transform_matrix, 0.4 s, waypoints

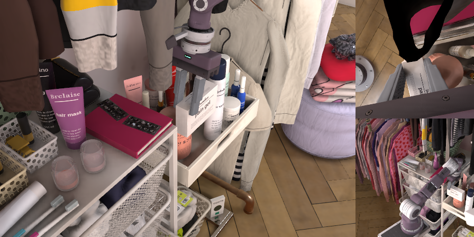R 609 201 220, -4 21 -98, 98 20 0, 34. Camera 82 695 798, 57 -50 -65, -66 -75 0
matrix: -0.191 0.981 -0.042 0.609 0.959 0.196 0.206 0.201 0.211 -0.001 -0.978 0.220; gripper: 0.034

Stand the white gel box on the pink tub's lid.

matrix: -0.196 0.980 -0.019 0.658 0.958 0.196 0.207 0.210 0.207 0.022 -0.978 0.217; gripper: 0.030
